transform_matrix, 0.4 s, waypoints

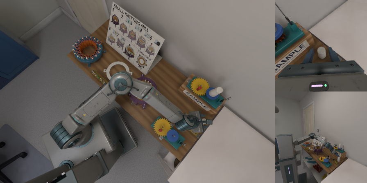R -259 -669 105, -32 -67 -67, -90 43 0, 50. Base. Camera -108 -324 937, 24 -12 -96, -51 -86 -2
matrix: -0.294 -0.901 -0.319 -0.259 -0.605 0.434 -0.667 -0.669 0.740 -0.003 -0.673 0.105; gripper: 0.050
base: 0.000 0.000 0.000

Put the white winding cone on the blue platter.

matrix: -0.294 -0.901 -0.319 -0.266 -0.605 0.434 -0.667 -0.682 0.740 -0.003 -0.673 0.058
